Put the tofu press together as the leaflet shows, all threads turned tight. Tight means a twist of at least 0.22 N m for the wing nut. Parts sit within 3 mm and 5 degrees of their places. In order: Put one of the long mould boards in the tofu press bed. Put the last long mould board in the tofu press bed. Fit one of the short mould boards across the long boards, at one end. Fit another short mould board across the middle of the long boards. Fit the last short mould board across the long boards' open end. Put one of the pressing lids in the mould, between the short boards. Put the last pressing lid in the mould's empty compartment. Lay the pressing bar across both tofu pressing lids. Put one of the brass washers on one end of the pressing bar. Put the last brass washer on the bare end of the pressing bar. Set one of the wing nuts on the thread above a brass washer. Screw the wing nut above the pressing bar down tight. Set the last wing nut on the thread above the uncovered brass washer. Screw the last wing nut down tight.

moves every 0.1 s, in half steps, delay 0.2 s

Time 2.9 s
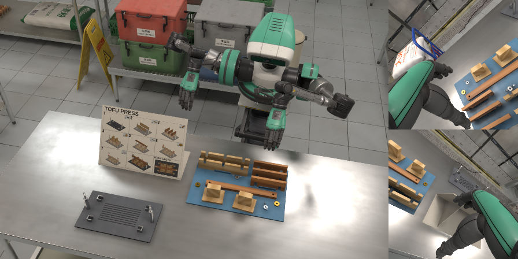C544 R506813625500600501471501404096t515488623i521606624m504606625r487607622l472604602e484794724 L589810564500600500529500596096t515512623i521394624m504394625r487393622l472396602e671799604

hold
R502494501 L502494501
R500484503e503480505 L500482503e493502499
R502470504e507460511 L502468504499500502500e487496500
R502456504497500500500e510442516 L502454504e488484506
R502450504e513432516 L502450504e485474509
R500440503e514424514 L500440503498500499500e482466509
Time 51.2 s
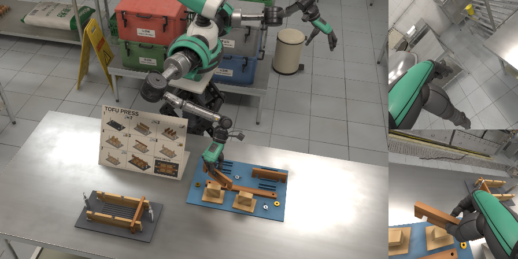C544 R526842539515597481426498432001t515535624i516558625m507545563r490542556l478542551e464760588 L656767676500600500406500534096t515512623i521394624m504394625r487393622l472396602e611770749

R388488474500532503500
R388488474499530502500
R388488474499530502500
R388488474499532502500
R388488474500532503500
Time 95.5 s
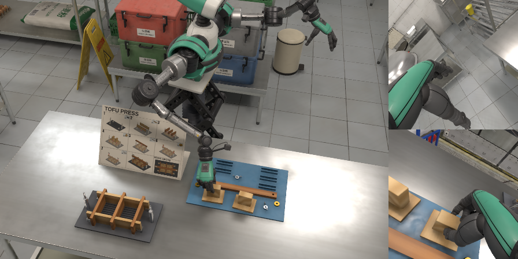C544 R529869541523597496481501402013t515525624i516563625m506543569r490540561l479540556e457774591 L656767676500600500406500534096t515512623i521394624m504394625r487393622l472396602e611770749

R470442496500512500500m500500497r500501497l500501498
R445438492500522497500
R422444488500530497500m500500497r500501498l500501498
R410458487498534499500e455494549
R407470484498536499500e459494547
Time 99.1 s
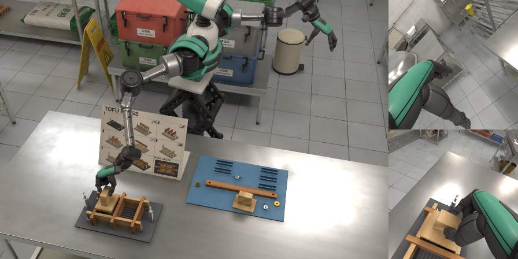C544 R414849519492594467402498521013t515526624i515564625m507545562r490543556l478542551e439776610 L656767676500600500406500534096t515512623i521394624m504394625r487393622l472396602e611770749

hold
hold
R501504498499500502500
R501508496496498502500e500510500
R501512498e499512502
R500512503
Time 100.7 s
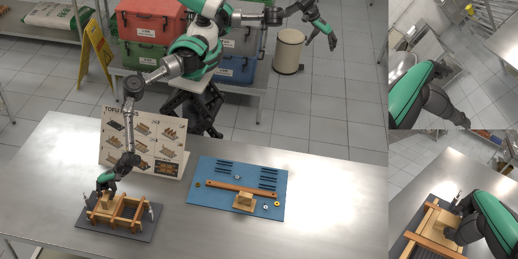C544 R414857518493596474402498520013t516526624i515564625m507545562r490543556l478542551e443780605 L656767676500600500406500534096t515512623i521394624m504394625r487393622l472396602e611770749

R501544498
R498536499
R500520500
hold
Rt500512497
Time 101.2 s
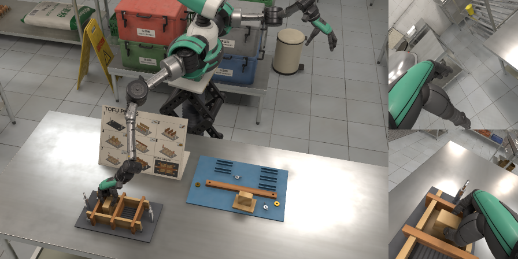C544 R414867518493596474402498520013t515526624i515564625m507545562r490543556l478542551e446784602 L656767676500600500406500534096t515512623i521394624m504394625r487393622l472396602e611770749

hold
hold
R500500500
R499500502
R497500503
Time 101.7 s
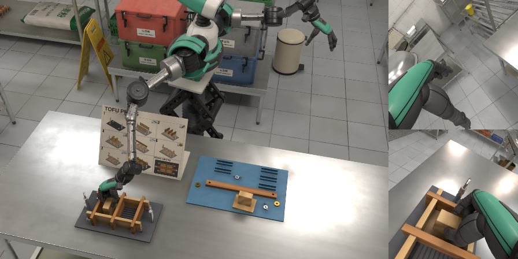C544 R414867518493596474402498520013t515526624i515564625m507545562r490543556l478542551e446784602 L656767676500600500406500534096t515512623i521394624m504394625r487393622l472396602e611770749

Rt500506499i501494499
R500498503t500501500i500500501
Rt500499500i500501500
R500496500t500498500i500501499
R500484500t500498500i500502499
R499462502t500497500i500503500
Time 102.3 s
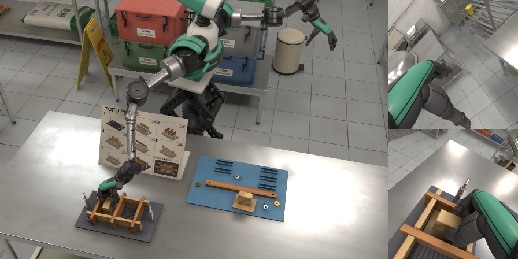C544 R414867518493596474402498520016t515525624i515566626m507545562r490543556l478542551e446784602 L656767676500600500406500534096t515512623i521394624m504394625r487393622l472396602e611770749

R516448503500496500500t500495500i500507500m500499504r500498503l501498502
R546446504500488500500t500497500m500498507r500497504l500499502
R577456506500478500500m500499508r500498506l500499504
R598470510500472500500m500500506l500499503
R609484511501468498500m500500505l501498504
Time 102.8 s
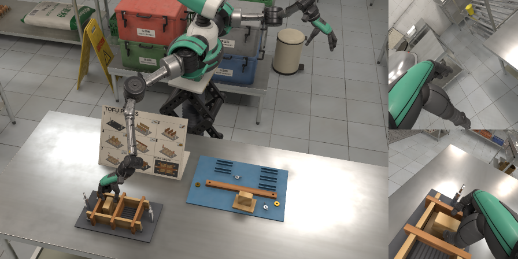C544 R420857519494596474401498514023t515520624i515573625m507543568r490541559l478541553e441778607 L656767677500600500406500534096t515512623i521394624m504394625r487393622l472396602e611770749

R613490509501468498500r500500502
R613494509501468498500r500500502l501499503e499498502
R613496509500468500500r500500502
R613498509500466500500r500500502
R613498509500466500500
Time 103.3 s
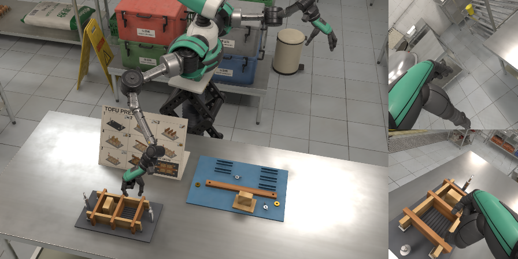C544 R448854521502597474401498487024t515520624i515574625m507543574r490540564l479539558e440775608 L656767676500600500406500534096t515512623i521394624m504394625r487393622l472396602e611770749

R613498509501468498500t500499500i500501500
R613498509501468498500
R613498509501468498500
R613498509500468500500e527506470
R613498509500468500500e531510468
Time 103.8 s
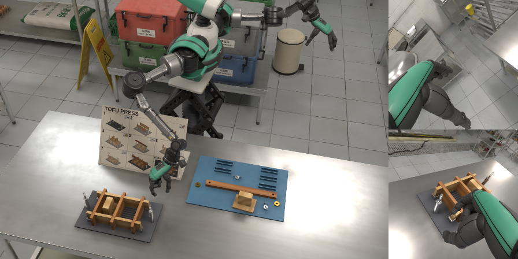C544 R481854524510597476410499457025t515519624i515575625m507543574r490540566l479539559e445774602 L656767676500600500406500534096t515512623i521394624m504394625r487393622l472396602e611770749

R613498509503468500500
R612498508503468500500
R613496509501468498500
R613496509500468500500
R613496509500468500500
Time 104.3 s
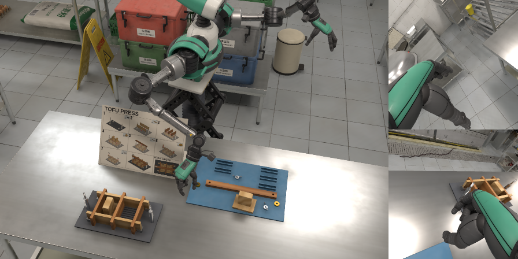C544 R507853526515597481424499435025t515519624i515575625m507543574r490540566l479539559e454775593 L656767676500600500406500534096t515512623i521394624m504394625r487393622l472396602e611770749

R612498508500466500500
R613500509501466498500
R613502509501468498500t500499500i500501500
R613504509501468498500
R609508508500470500500
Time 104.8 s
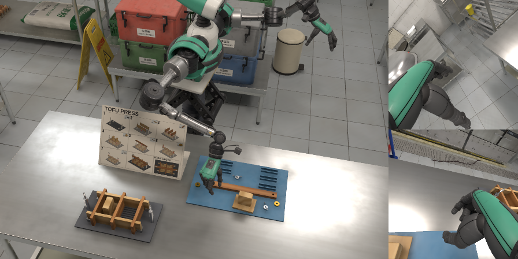C544 R537853528520597487446500416025t515519624i515575625m507543574r490540566l479539559e469775584 L656767676500600500406500534096t515512623i521394624m504394625r487393622l472396602e611770749

R603514509500470500500
R582522507500476500500
R553530504500486497500
R524528502500494497500e529500493
R507516501
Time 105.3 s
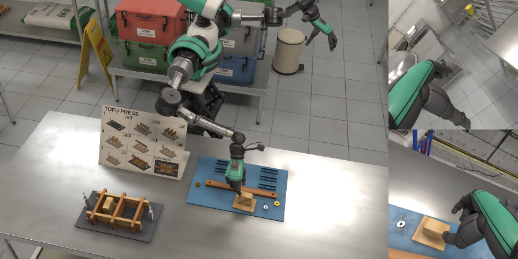C544 R562857530522597493468500405026t514518624i515575625m507543574r490540566l479539559e485777579 L656767676500600500406500534096t515512623i521394624m504394625r487393622l472396602e611770749

R502502501500498500500
hold
R500498500
hold
hold
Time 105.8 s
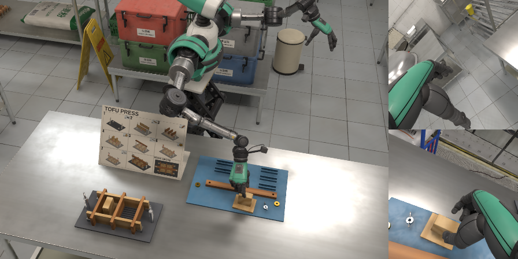C544 R563861531523597493470501405026t514518624i515575625m507543574r490540566l479539559e486776578 L656767677500600500406500534096t515512623i521394624m504394625r487393622l472396602e611770749

hold
R497498500
hold
hold
R500498500
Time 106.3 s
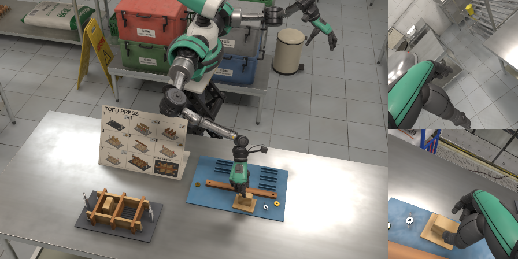C544 R563860530523597493470501405026t514518624i515575625m507543574r490540566l479539559e486776579 L656767676500600500406500534096t515512623i521394624m504394625r487393622l472396602e611770749

hold
R500500500
R498512499
R500524497
R500532497
R502532501498500499500t501503500i500497500
R500528500t501505500i500495500
R499522502t500505500i500495500
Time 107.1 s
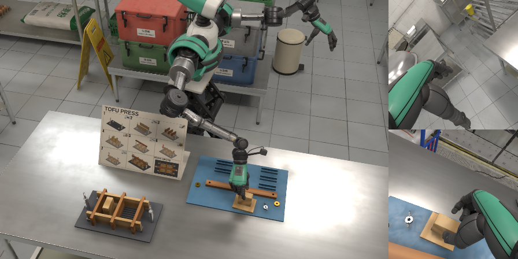C544 R563865530523597493470501405026t514518624i515575625m507543574r490540566l479539559e489777578 L656767676500600500406500534096t515512623i521394624m504394625r487393622l472396602e611770749

R500514500t500504500i500495500
Rt500504500i500495500
Rt500504500i500495500
Rt500504500i500495500
Rt500500499i500499500
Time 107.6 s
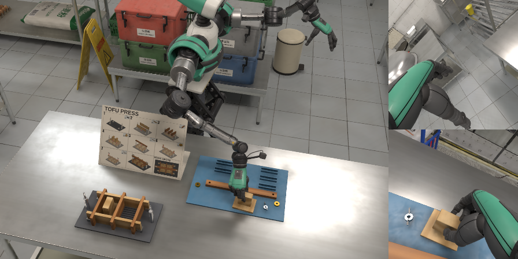C544 R563869530523597493470500405015t515526624i515567626m507543574r490540566l479539559e490778578 L656767676500600500406500534096t515512623i521394624m504394625r487393622l472396602e611770749

Rt500504499i500495499
Rt501510498i502490497m500500497r500500497l500501498
Rt501513497i502487496l501500497
Rm500500497r500500497l501500497
Rt501513497m500500497r500500497l501501498
R499496502m500500497l501500498
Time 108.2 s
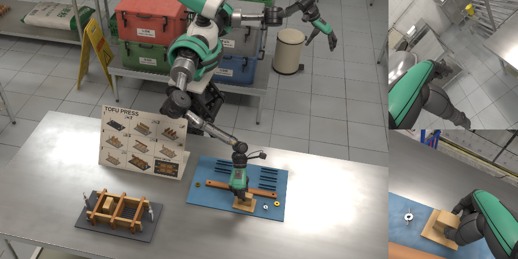C544 R563869530523597493470500405012t515527624i515565625m507544571r490540563l479539556e490778578 L656767676500600500406500534096t515512623i521394624m504394625r487393622l472396602e611770749

R497478500m500500497r500500497l500500498
R493456499500502500500
R473438496500510500500m500500497r500501497l500500498
R447432496500518500500
R419436491498526499500m500500497r500501498l500501498
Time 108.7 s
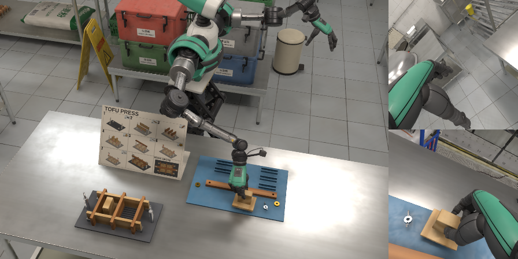C544 R560860529523597492465500406012t515527624i515565625m507544566r490541558l479539553e486776579 L657767676500600500406500534096t515512623i521394624m504394625r487393622l472396602e611770749

R404444489498532499500e425496526
R393454486498536499500e426500531
R390464486498536499500m500501499r500501499l500501499e431504534
R390468486498536499500e434500534
R386474488498538499500e438504535
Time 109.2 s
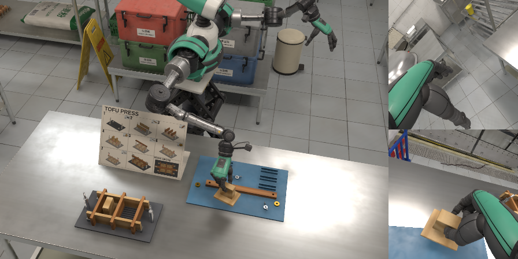C544 R535848526521596484440499420013t515527624i515565625m507544563r490542556l478541551e467775585 L656767676500600500406500534096t515512623i521394624m504394625r487393622l472396602e611770749

R388474486498538499500
R388476486498538499500
R390476486497538500500
R389476488497538500500
R388476486497538500500e461502535
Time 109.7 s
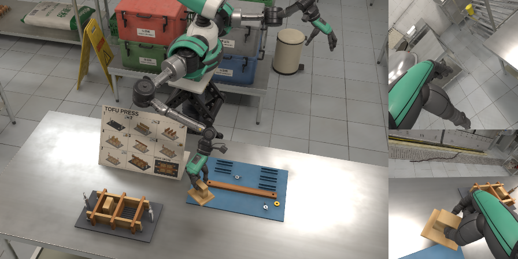C544 R509842523516596476419499441013t515527624i515565625m507545563r490542556l478541551e453775594 L656767676500600500406500534096t515512623i521394624m504394625r487393622l472396602e611770749

R389474485497538500500e465504534
R390476486497538500500e475504528
R389476488497538500500e476500527
R390480486497536500500e481508523
R393474483497536500500
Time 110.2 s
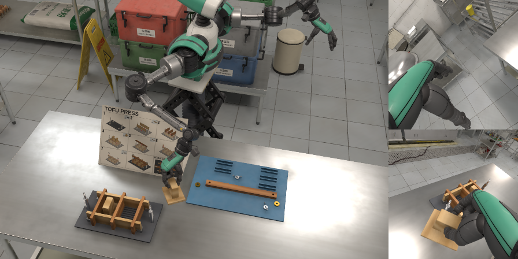C544 R480837519507595470404498471013t515527624i515565625m507545563r490542556l478541551e445776603 L656768677500600501406499534096t515512623i521394624m504394625r487393622l472396602e611771749

R389490488499538502500
R390490486497538500500
R390504486497538500500
R396520485497536500500
R415544488497530500500
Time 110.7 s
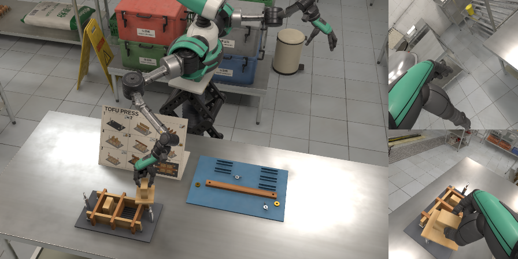C544 R451833515497594467400498504013t515527624i515565625m507545563r490542556l478541551e442776606 L656767676500600500406500534096t515512623i521394624m504394625r487393622l472396602e611770749

R438562491497522500500
R464564494499512502500
R487552497499506502500
R497530500
hold
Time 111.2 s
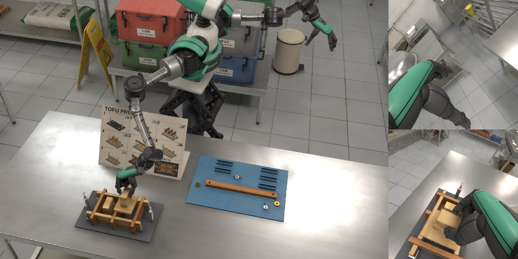C544 R436847513491594467402498521013t515527624i515565625m507545563r490542556l478541551e445779602 L656767676500600500406500534096t515512623i521394624m504394625r487393622l472396602e611770749

hold
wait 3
R502498501
R502500501
R502500501
hold
